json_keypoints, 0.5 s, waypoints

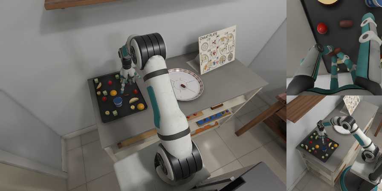R 681 -45 908, 1 0 -100, 92 40 1, 16, tips 0 -16 146, 99 -32 140, 9 13 146, -9 13 147, -95 -31 143. Base. Camera 11 155 1639, 55 -26 -79, -43 -90 0
{"arm": {"points": [679.8, -45.0, 1028.3, 664.2, -52.1, 908.2, 696.9, -37.7, 908.4], "thumb": [0.0, -15.7, 146.4], "index": [99.3, -32.1, 140.2], "middle": [8.9, 13.1, 145.7], "ring": [-8.9, 13.3, 146.7], "little": [-95.5, -30.9, 142.9]}, "base": [0.0, 0.0, 0.000]}

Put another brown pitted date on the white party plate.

{"arm": {"points": [649.4, -150.4, 1047.2, 640.3, -155.1, 927.2, 658.0, -144.3, 927.2], "thumb": [0.0, -4.4, 140.1], "index": [91.6, -30.1, 144.2], "middle": [4.7, 5.9, 141.2], "ring": [-3.1, 4.0, 141.3], "little": [-100.0, -32.2, 139.5]}, "base": [0.0, -0.1, 0.000]}
